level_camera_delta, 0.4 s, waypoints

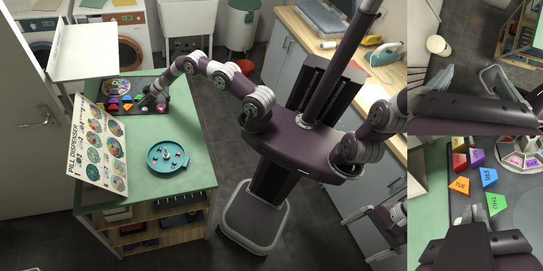R -310 982 991, -69 73 -6, -9 0 100, 12. L 462 701 194, -42 90 -13, -31 -1 95, 94. Base. Camera 1009, 3 79 62, 100 -4 0

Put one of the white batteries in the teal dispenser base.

R509468476500518500488 L500500500500500500500 B500500500
